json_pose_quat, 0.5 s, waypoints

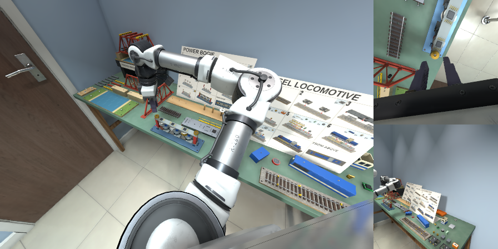R 716 18 149, 0 0 -100, -99 15 0, 31. Base. Camera 247 -19 512, 66 -16 -73, -23 -97 0
{"arm": {"position": [0.716, 0.018, 0.149], "rotation": [0.002, 0.651, -0.759, 0.001], "gripper": 0.031}, "base": [0.000, 0.000, 0.000]}

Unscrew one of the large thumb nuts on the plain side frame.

{"arm": {"position": [0.719, 0.020, 0.098], "rotation": [0.002, 0.651, -0.759, 0.000]}}
